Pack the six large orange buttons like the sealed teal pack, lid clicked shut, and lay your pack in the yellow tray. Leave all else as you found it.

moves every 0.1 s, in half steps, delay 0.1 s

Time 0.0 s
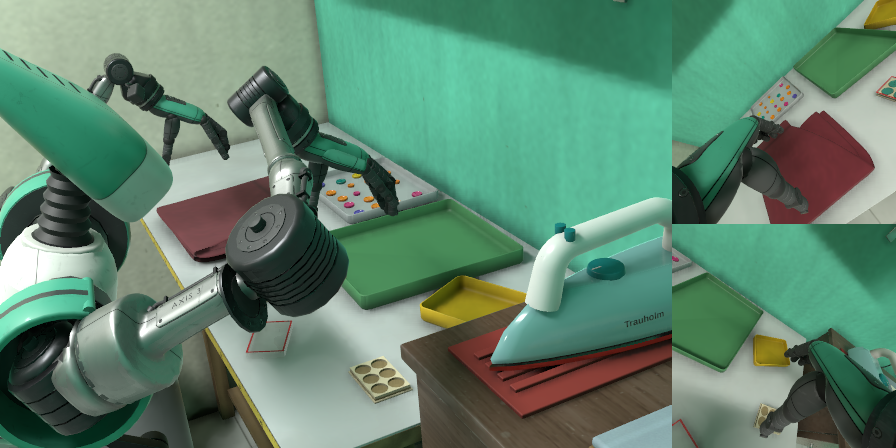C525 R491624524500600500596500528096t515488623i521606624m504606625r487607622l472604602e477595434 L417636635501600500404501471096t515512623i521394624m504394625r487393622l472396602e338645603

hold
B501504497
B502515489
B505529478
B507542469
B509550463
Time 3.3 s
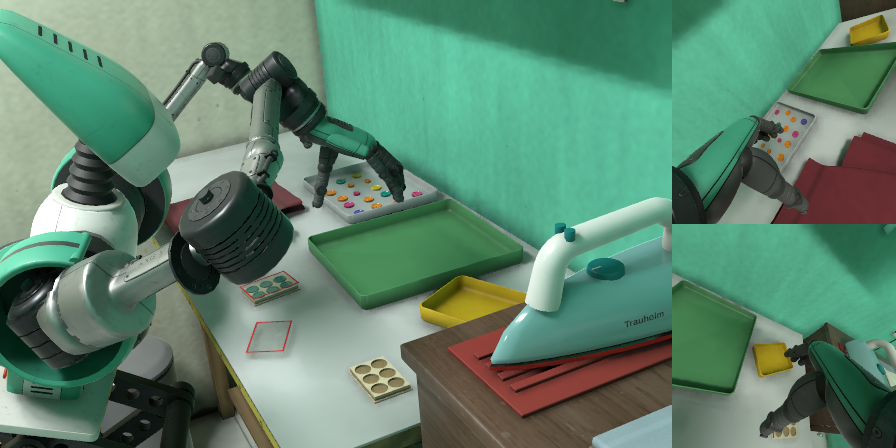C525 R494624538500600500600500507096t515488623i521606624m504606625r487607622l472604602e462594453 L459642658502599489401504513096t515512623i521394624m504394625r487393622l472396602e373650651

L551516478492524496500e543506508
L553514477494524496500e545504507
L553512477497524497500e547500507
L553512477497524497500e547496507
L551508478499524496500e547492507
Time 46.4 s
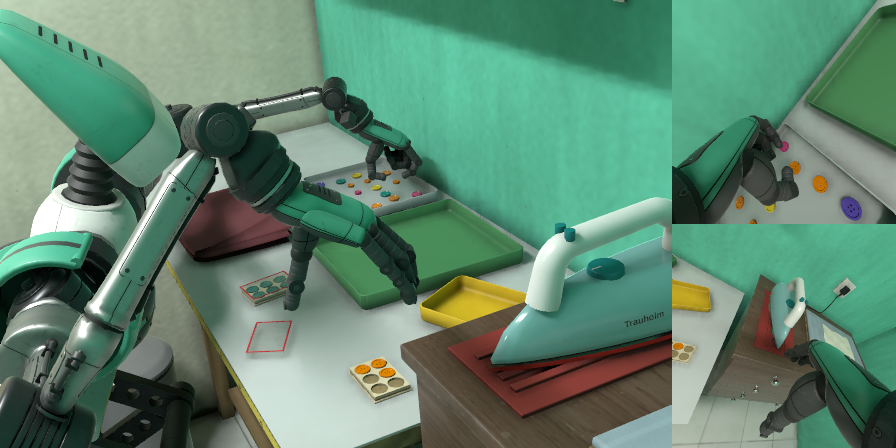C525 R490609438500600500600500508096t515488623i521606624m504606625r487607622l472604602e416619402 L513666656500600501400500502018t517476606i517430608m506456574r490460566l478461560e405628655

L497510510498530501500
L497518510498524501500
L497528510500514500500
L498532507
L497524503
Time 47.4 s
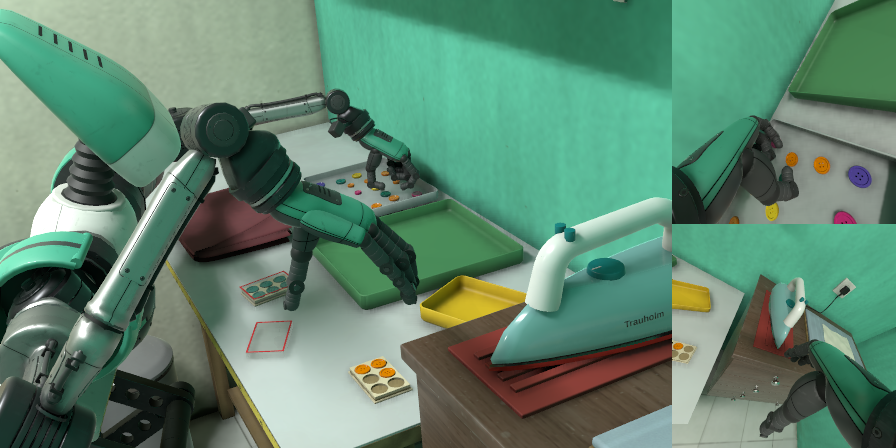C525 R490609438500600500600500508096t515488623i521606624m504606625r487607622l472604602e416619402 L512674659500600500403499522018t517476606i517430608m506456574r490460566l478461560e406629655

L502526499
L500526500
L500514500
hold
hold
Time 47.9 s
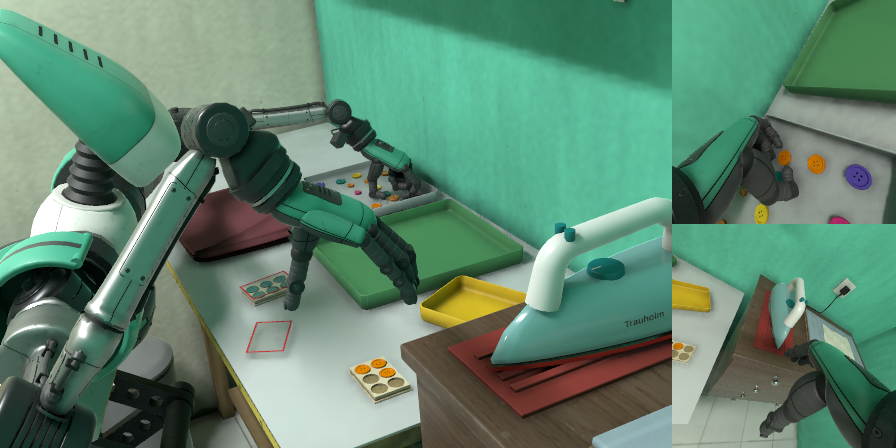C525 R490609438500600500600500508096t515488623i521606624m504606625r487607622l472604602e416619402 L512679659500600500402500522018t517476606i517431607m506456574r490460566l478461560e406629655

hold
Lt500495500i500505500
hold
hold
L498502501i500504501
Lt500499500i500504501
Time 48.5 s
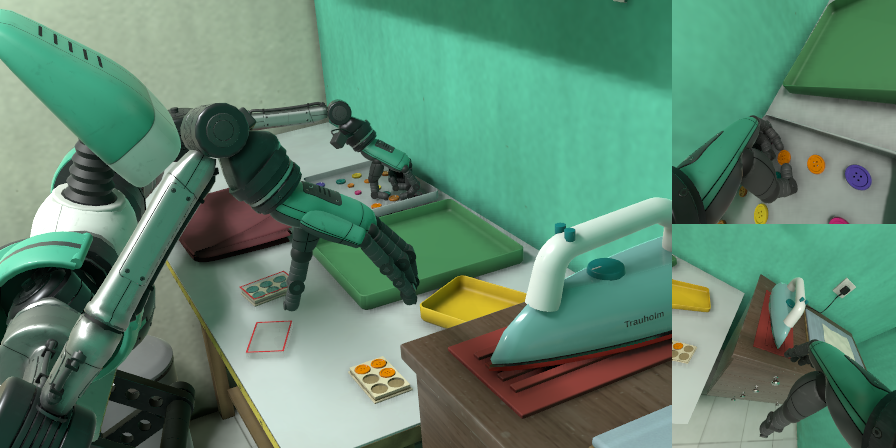C525 R490609438500600500600500508096t515488623i521606624m504606625r487607622l472604602e416619402 L512679658500600500402500522010t517471606i518435607m506456574r490460566l478461560e406629655

Lt500498500i500504501
Lt500501500i500501500
Lt500498499i500502499m500500498r500500498l501500498
L498498501m500500497r500500497
L498488501t501496499i501504499m500500497l501500497
L499470498m500500497r500500497
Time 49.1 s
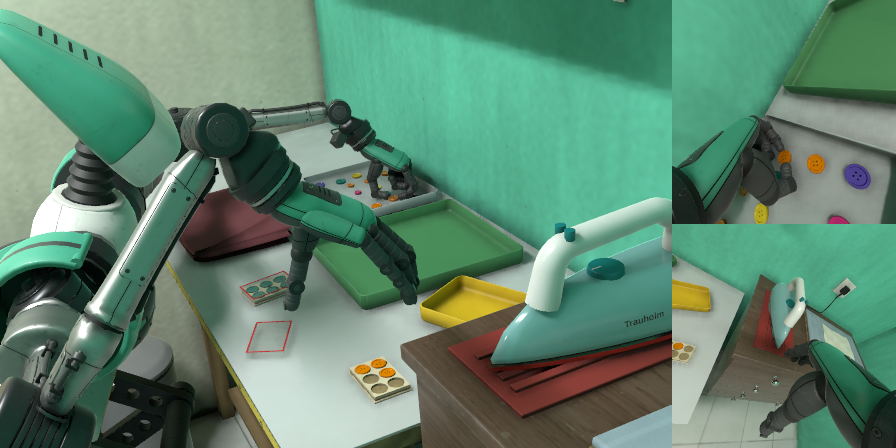C525 R490609438500600500600500508096t515488623i521606624m504606625r487607622l472604602e416619402 L512678659499600500403499522008t517470606i518437607m506456571r490460563l479461558e406629655

L500452494t501496499m500500497r500500497l500500497
L497446473t500497499m500500497
L495450443t500498499i500503499m500500497r500499498l500499498
L491466414
L488484398m500499500
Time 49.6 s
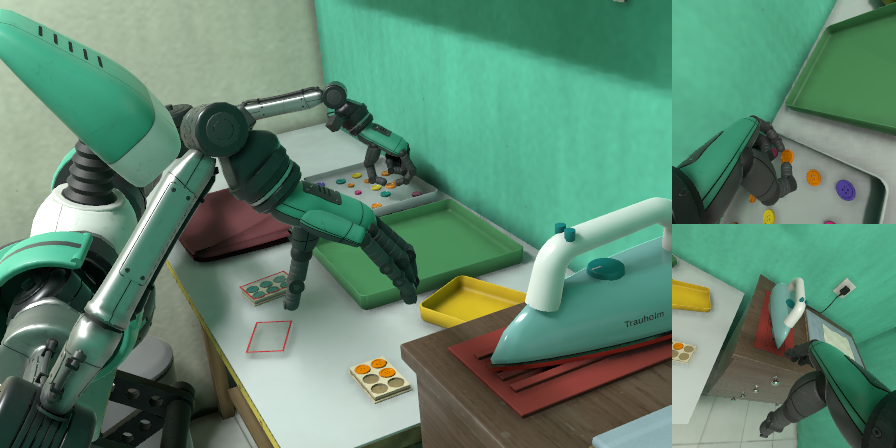C525 R490609438500600500600500508096t515488623i521606624m504606625r487607622l472604602e416619402 L511667647500600501403500522008t518470607i518438608m506456567r491459560l479460554e405627655

L487498392m500500501
L487502390500502500500t500498498
L487500390t500497498i501504498m500500499
L487500392r499499499l500499499
L489500391i501505497m500499498r499499498e528494494
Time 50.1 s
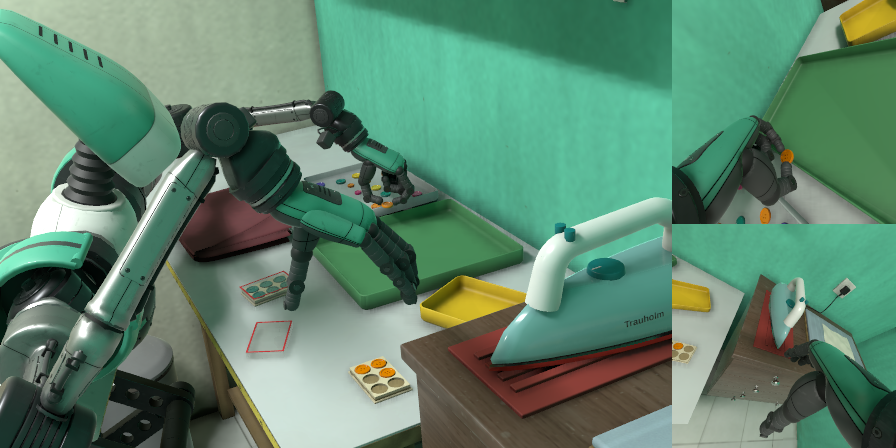C525 R490609438500600500600500508096t515488623i521606624m504606625r487607622l472604602e416619402 L507666618500600501403500523008t518470607i518437608m506456567r490459560l479460554e406628655

L489500389e535492492
L487498392498502501500m500500498l500500499
L487500392i501505498
L487500392
L487500392
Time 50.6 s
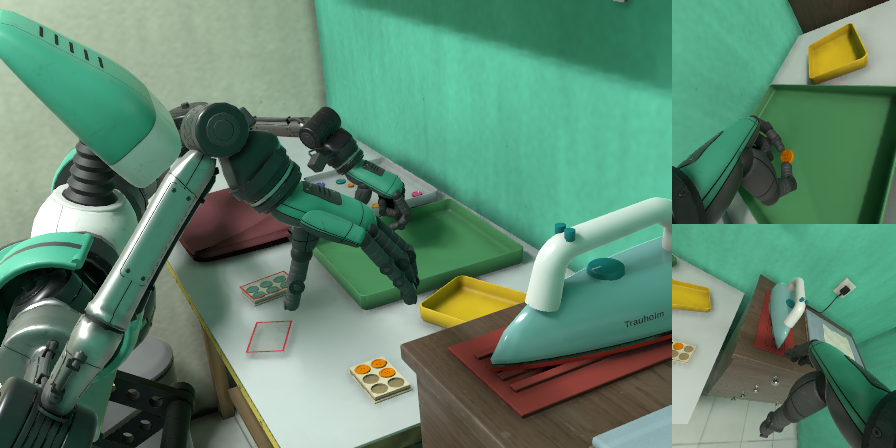C525 R490609438500600500600500508096t515488623i521606624m504606625r487607622l472604602e416619402 L504667589500600500403500524008t518470607i518437608m506456564r490458558l478459553e417627652

L489500391e566494470
L489500389500502500500e571492462
L487500390e573494455
L487500392t499499499i500504498m500500501e575496448
L487500392m500500502r500500501l501500501e573494442
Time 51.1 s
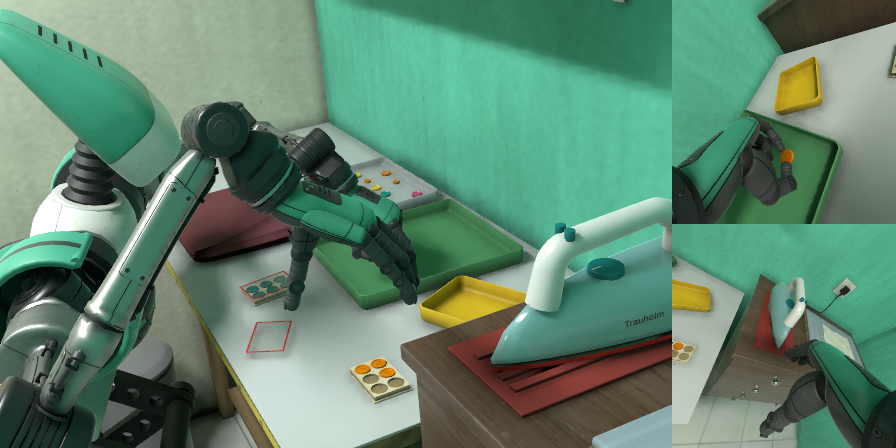C525 R490609438500600500600500508096t515488623i521606624m504606625r487607622l472604602e416619402 L500667560499600500403499525008t518470607i518438608m507456564r490458558l478459553e436625641

L487500392i501504498m500500503r500500502
L489498391501502497500l501501502
L487500392
L487500392e560490411
L489500391e553488409
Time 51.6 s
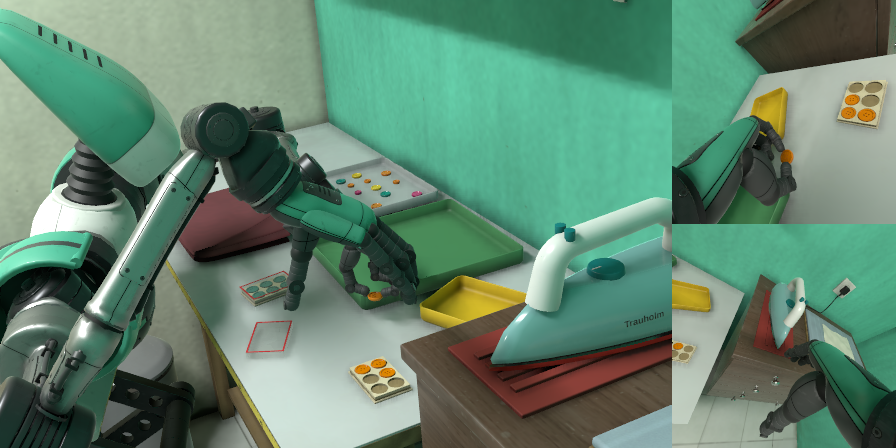C525 R490609438500600500600500508096t515488623i521606624m504606625r487607622l472604602e416619402 L497667530500600501403500526008t517470607i518438608m506456567r490458560l479460555e454624620

L489498391e546492403
L487498392e538496402
L487502396500502500500e528496405
L488508405e520500412
L491518427e512506432
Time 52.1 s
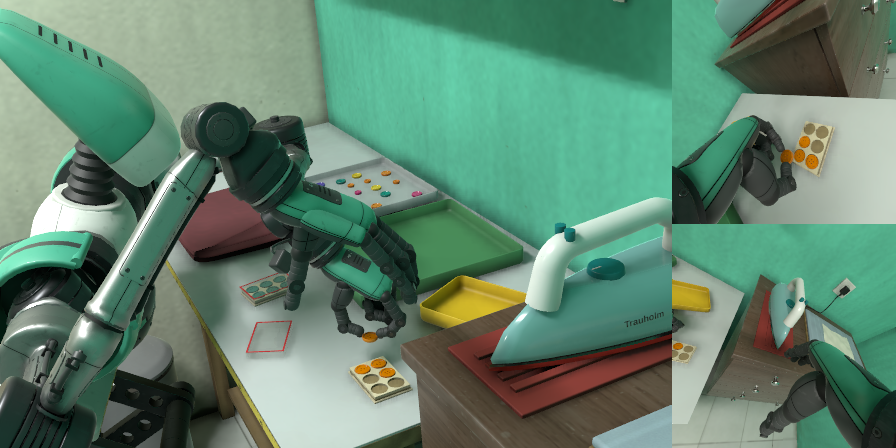C525 R490609438500600500600500508096t515488623i521606624m504606625r487607622l472604602e416619402 L494668502499600501404499526008t517470607i518438608m506456567r490458560l479460555e463623594

L495526457
L498524482
hold
L499502498
hold
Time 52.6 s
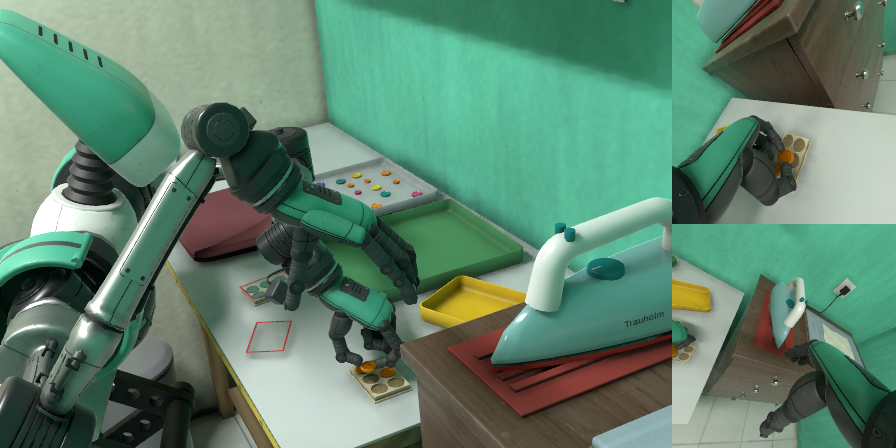C525 R490609438500600500600500508096t515488623i521606624m504606625r487607622l472604602e416619402 L493672496500600501404499526008t517470607i518438608m506456567r490458560l479460555e464625588

hold
L501512504
L502522506
L501526504
L501522502
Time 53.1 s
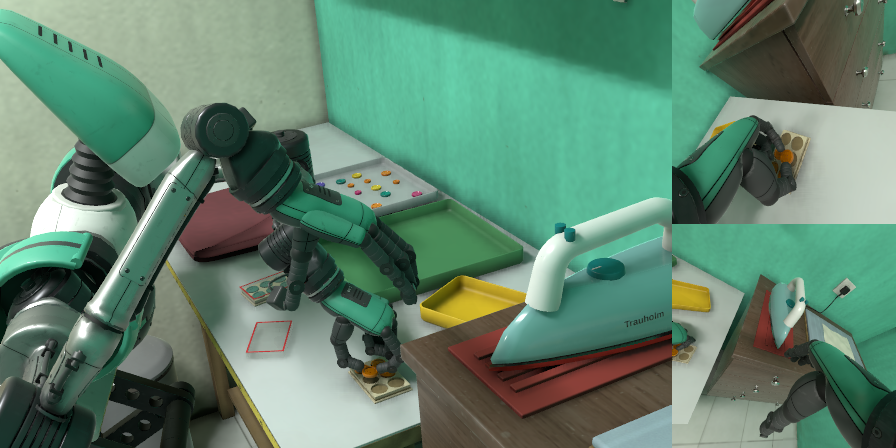C525 R490609438500600500600500508096t515488623i521606624m504606625r487607622l472604602e416619402 L493676497499600500404499526008t517470607i518438608m506456567r490458560l479460555e464627589

L498514501
hold
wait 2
L500500500500498500500t500499499i500502499
L500500500500494500500t500499500i500500501
Lt500501500i500499500
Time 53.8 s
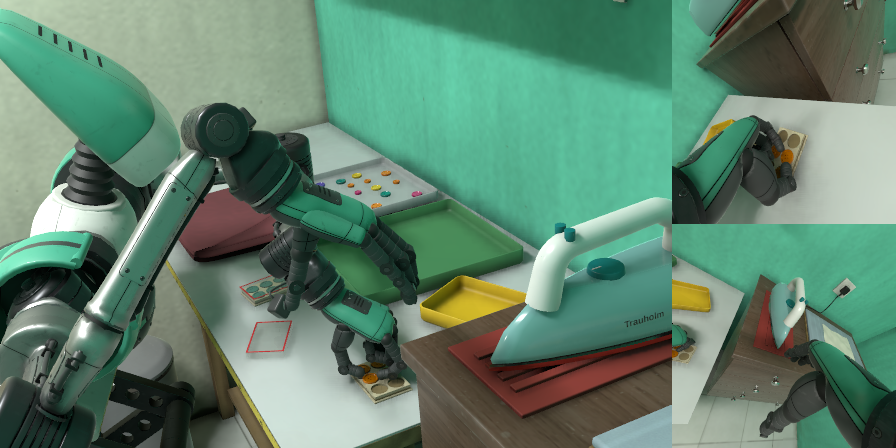C525 R490609438500600500600500508096t515488623i521606624m504606625r487607622l472604602e416619402 L493678497500600500403500525008t517470607i518438607m506456567r490458560l479460555e464627589

Lt500502500i500498500
Lt500504501i500497500
Lt500502500
Li500497500
hold
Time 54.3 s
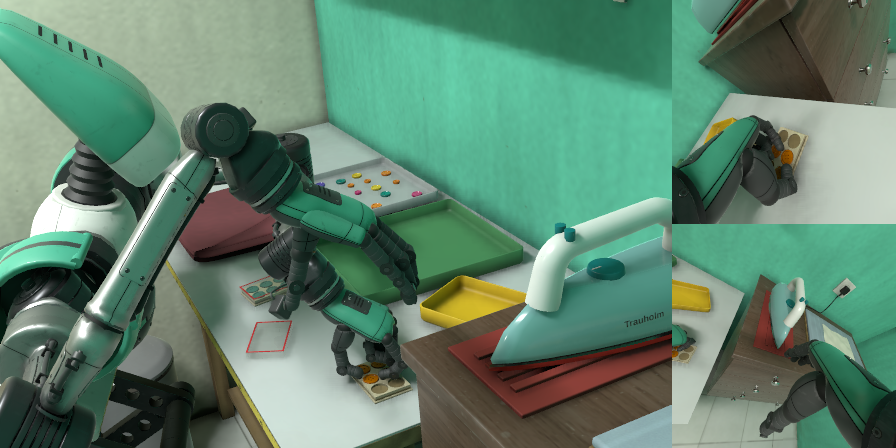C525 R490609438500600500600500508096t515488623i521606624m504606625r487607622l472604602e416619402 L493678497500600500403500524012t517473607i518435607m506456567r490458560l479460555e464627588

L501484502t500504499i499494500m500500502r500500502l500500501
L500460506t500504500i499494501m500501504r500502503l500500502
L501448532t500503500i499496501m500501505r500502503e495472529
L503450563500498500500i499500500m500500504r500501503l500500502e491472558
L504464590500496500500i500501500m500500503e484484582
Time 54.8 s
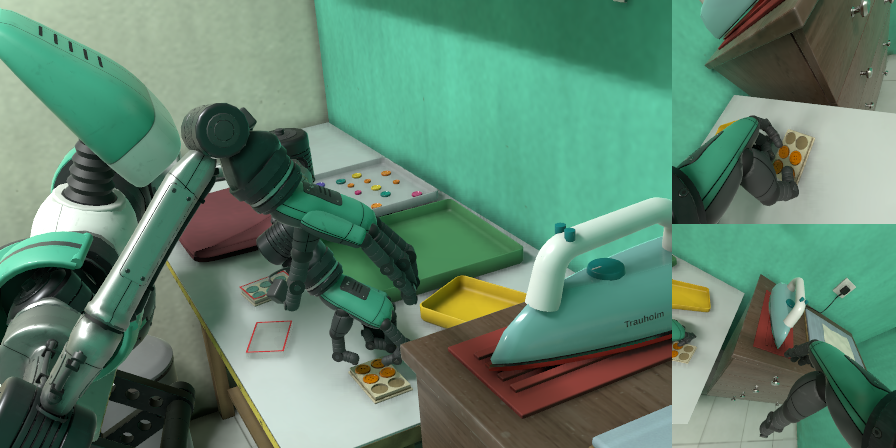C525 R490609437500600500600500508096t515488623i521606624m504606625r487607622l472604602e416619402 L494670501500600500403500524018t517476607i517429608m506457572r490460563l478460556e463623595

L506484606500494500500r500500502l500500502e475498598
L506496612501494502500r500500502e466504601
L506500612501496502500t500499500e457506600
L504500613501496502500e449506596
L504500613500494500500l501501501e441506593
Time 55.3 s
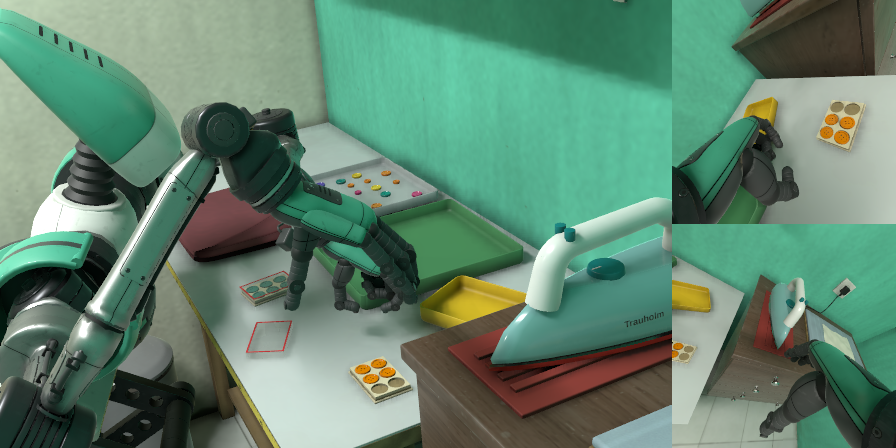C525 R490609438500600500600500508096t515488623i521606624m504606625r487607622l472604602e416619402 L495666530500600500402500519018t517476607i517430608m506457574r490460566l478460559e453624622

L506500612500494500500e435508586
L506498612e428504578
L506498612501496502500e423502571
L505498611501494502500
L506500612500494500500
